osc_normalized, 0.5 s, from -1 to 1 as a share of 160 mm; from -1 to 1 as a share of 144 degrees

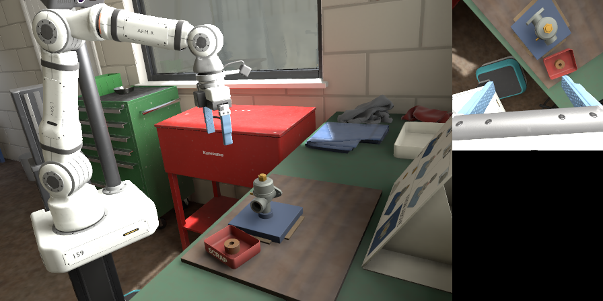R 404 331 1089, 1 0 -100, 98 -20 1, 110. Base. Camera 1110 -85 1348, -80 49 -35, 56 82 -12

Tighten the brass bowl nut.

done
